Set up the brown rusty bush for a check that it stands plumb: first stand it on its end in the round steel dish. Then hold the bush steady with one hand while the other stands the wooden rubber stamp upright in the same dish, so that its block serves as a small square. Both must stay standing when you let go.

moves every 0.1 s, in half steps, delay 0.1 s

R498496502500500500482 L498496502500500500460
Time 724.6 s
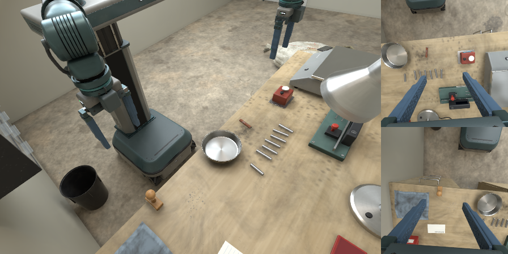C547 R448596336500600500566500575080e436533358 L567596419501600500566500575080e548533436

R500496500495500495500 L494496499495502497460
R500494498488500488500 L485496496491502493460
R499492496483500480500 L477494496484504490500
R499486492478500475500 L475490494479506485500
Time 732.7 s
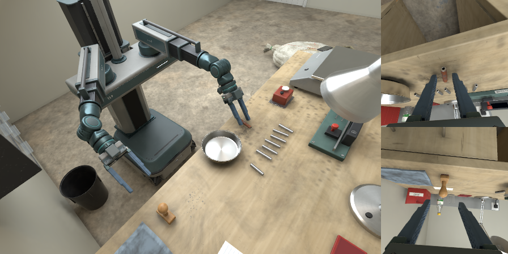C547 R448646328568542440566500575062e398620390 L543668405538577448581500559033e503620456

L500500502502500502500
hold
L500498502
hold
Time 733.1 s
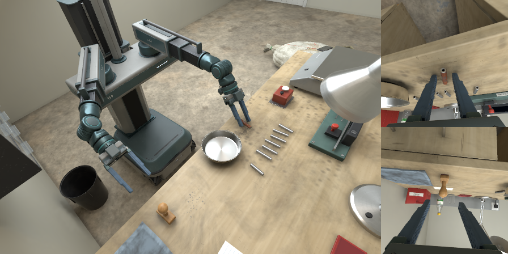C547 R448646328568542440566500575062e398620390 L543669405537578449581500559033e504620456

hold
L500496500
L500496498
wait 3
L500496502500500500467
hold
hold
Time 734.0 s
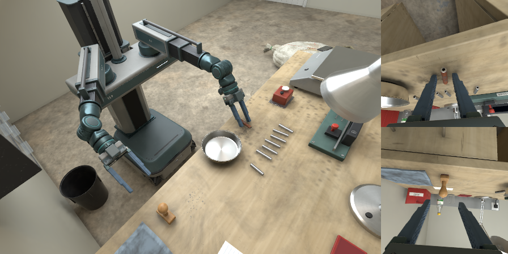C547 R448646328568542440566500575062e398620390 L543668404537578449581500559033e504620455

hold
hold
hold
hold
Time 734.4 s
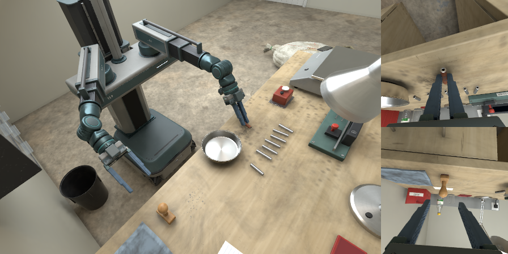C547 R448646328568542440566500575062e398620390 L543668404537578449581500559010e504620455

hold
R502496500 L498490498495502497500
R505496495 L497476492487504492500
R509496492 L494462487476508492500
R513496490 L493454483472512492500
R515496490 L488454476473518494500
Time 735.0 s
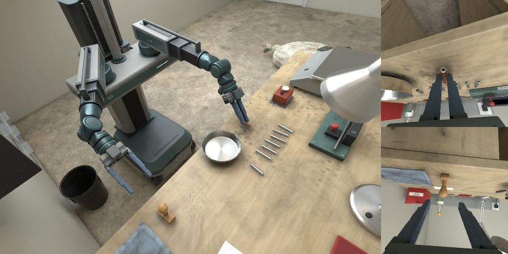C547 R449646327568541440566500575062e399620388 L543664402538571441583502556010e502620459

R514496488 L483464470476524502500
R516496487 L481470469479526509500
R516496485 L479472467480528513500
R516496485 L479474467482530513500
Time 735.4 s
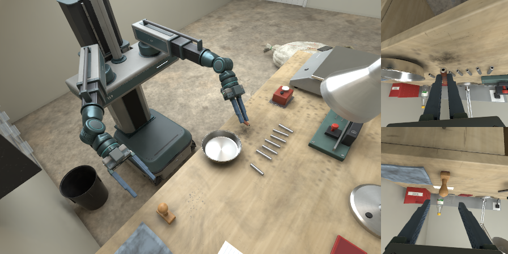C547 R452646324568541440566500575062e402620385 L540657396527559424590512541010e506620462

R516496485 L477476469486530514500
R514496488 L477478469488530516500
R513496490 L477480471491530518500
R513496490 L477484471493530519500
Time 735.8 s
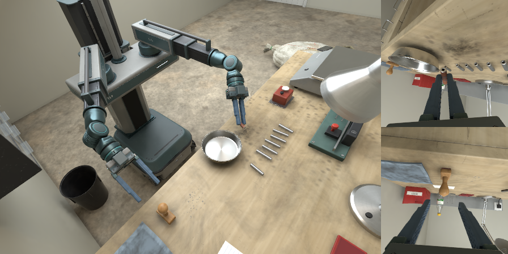C547 R456646320568541440566500575062e405620382 L535653389503552415595526519010e515620460

R513496490 L476486474497530519500
R511496490 L476490474499532518500
R507496493 L478492475503532518500
R505496495 L478494477505530517500
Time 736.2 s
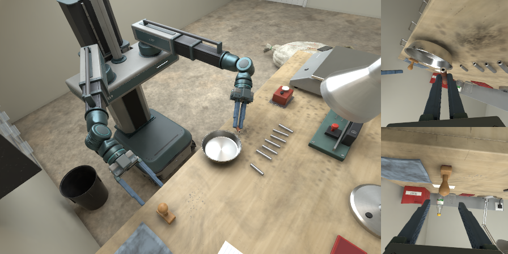C547 R459646317568541440566500575062e408620379 L530650382476549416592539496010e527620452

L478494477507530517500
L478494477506530515500
L480494479508530515500
L486494486519510527500
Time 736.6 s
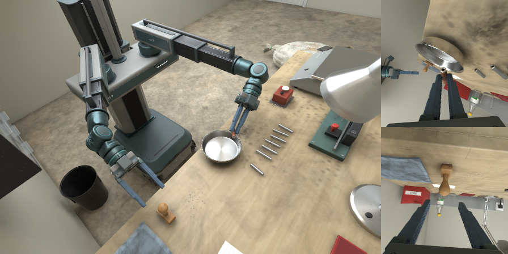C547 R460646317568541440566500575062e408620378 L525650377451548427583551478010e538620440

L493496495540478550500
L496496503557456566500
L498496502562448571500
L500496502562448571500
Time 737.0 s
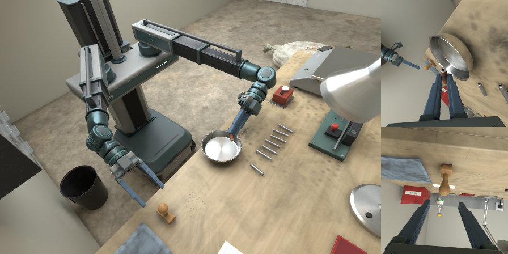C547 R460646317568541440566500575062e408620378 L523650375442548434555583511010e541620434

L500496502562448571500
L500496502564448573500
L500496502564448573500
L500496500562448571500
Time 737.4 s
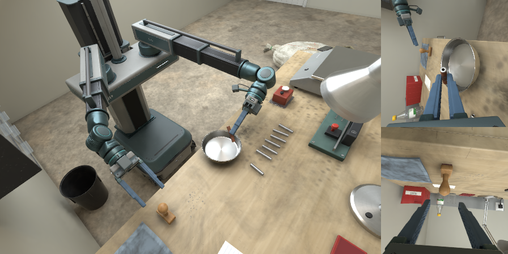C547 R460646317568541440566500575062e408620378 L523650375442548434502582557010e541620434

L500496502562448571500
L498496502562448573500
L498496502564448573500
L498496500550460557500
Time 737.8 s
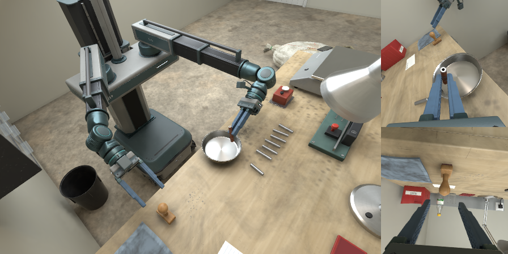C547 R460646317568541440566500575062e408620378 L524650375442548434442533574010e541620434

L500496502523482527500
L500496502505496505500
hold
L498498502500500500500
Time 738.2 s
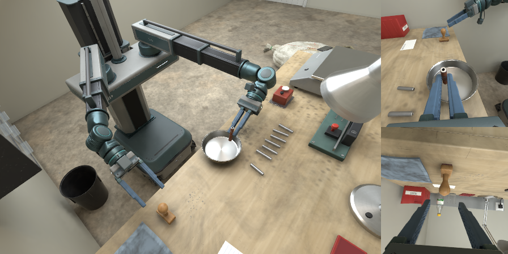C547 R460646317568541440566500575062e408620378 L524650375442548434425500566010e542620434

hold
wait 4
L500512498505500495500
L497530494513500490500
R500496500 L497536492516500485500
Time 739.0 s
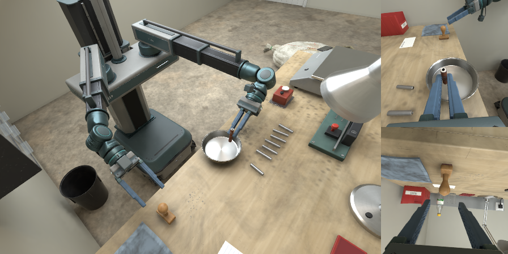C547 R460646317568541440566500575062e408620378 L523652374443551436425500566010e541620433

L497534494516500485500
L497526496513500490500
L500516498509500492500
L500508500
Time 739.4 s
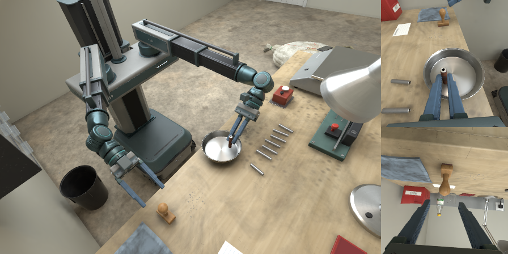C547 R460646316568541440566500575062e409620378 L523659373448563441425500566010e538620429

L498500500502500498500
hold
hold
R509510492505500503500 L500500502500500500514
R518522485508500509500 L500498502
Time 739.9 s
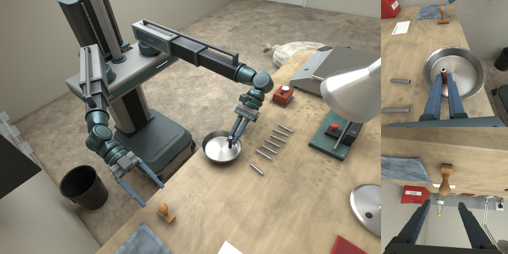C547 R460646316568541440566500575062e409619378 L523660373449564442425500566010e538619428

R525530480510500513500
R525532480512500514500
R523530478512500512500
R519526481510500513500 L498496500
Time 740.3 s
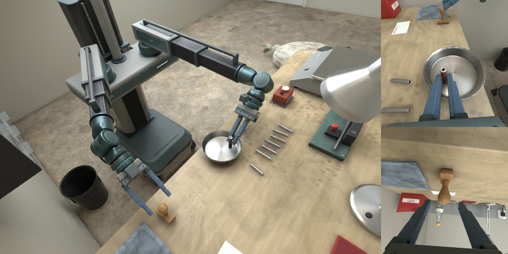C547 R465653311564553444566500575062e417620369 L523660373449563442425500566024e538620428

R516520485508500511500
R513512492505500507500
R508506497
hold
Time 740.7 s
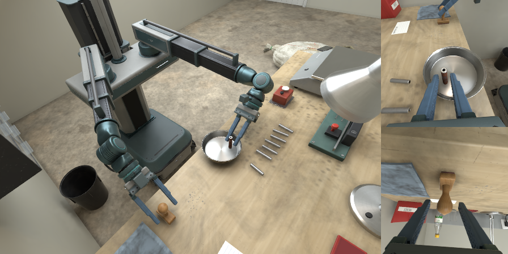C547 R469658308560560447566500575062e422620365 L523660373449563442425500566024e538620428

R498496500500500500500
R498496502
hold
hold
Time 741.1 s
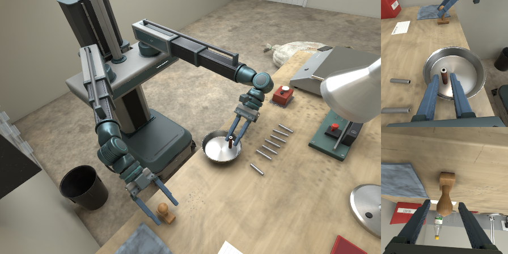C547 R469658308560560447566500575062e422620365 L523660373449563442425500566024e538620428

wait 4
R500496502500500500460 L500496502500500500475
R500496502500500500460
R500496502500500500460
L498496502
R498496500
R498496500500500500460
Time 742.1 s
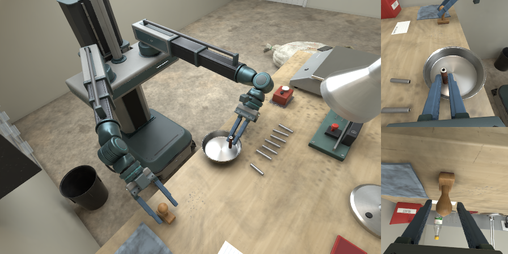C547 R469658308560561447566500575041e422620364 L523660373449563442425500566011e538620428

R498496502500500498467
hold
R504492510498496498500
R515482528495488495500 L500498502
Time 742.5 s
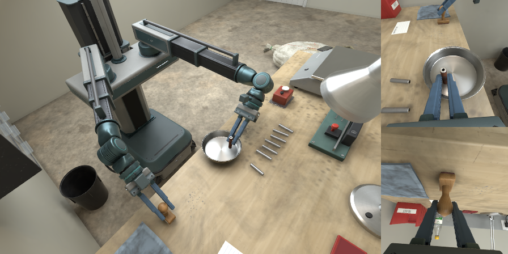C547 R469658308560560448566500575029e421620365 L523660373449563442425500566010e538620428

R526472549492482489500 L500500500
R535462565490476485500
R538458571489474483500
R540456573489472482500 L498500500502500498500
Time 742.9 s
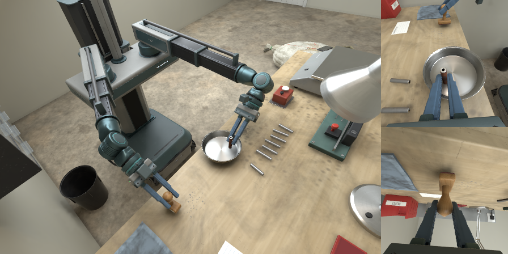C547 R474653317570553452556500583029e420620370 L523660373449563442425500566010e538620428

R543458576491470483500
R545462580494468485500
R547468582496468486500
R549474581496466490500
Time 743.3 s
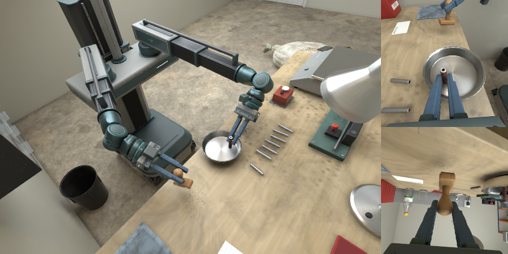C547 R485644336587539469534500594029e420620379 L523660373449563442425500566010e538620428

R552482583497466492500
R554488585499466496500
R556494584502464498500
R556496582500464500500
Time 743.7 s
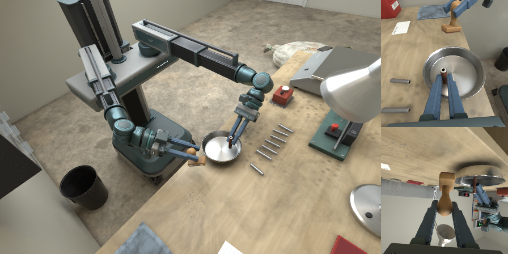C547 R495641352593534488512500599029e425620382 L523660373449563442425500566010e538620428

R550498575500468500500
R541498564500474500500
R530496548500480500500
R514496522500490500500
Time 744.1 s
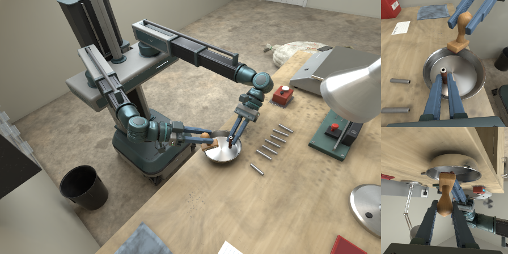C547 R506641368593534511488500599029e434620383 L523660373449563442425500566010e538620428

R503498508
hold
hold
hold
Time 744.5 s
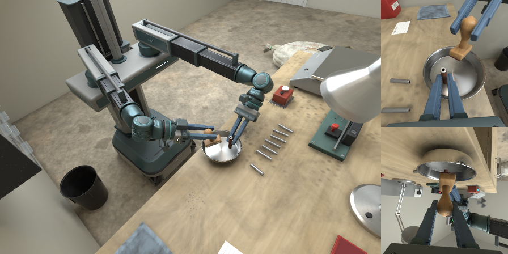C547 R508641371593534515484500599029e436620383 L523660373449563442425500566010e538620428

hold
R498496498
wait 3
R509514503499500508500
R517530503497500517500
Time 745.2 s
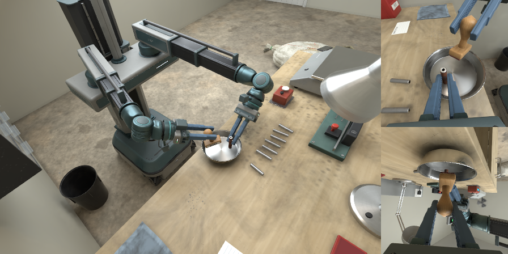C547 R508641371593534515484500599029e436620383 L523660373449563442425500566010e538620428

R519538505497500521500
R519536505497500521500
R523532506497500519500
R525526506496500515500
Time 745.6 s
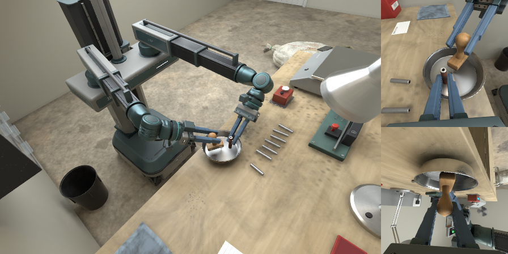C547 R513650372587548514484500599029e445620383 L523660373449563442425500566010e538620428

R523520504498500512500
R517512503499500508500
R509504503499500504500
hold
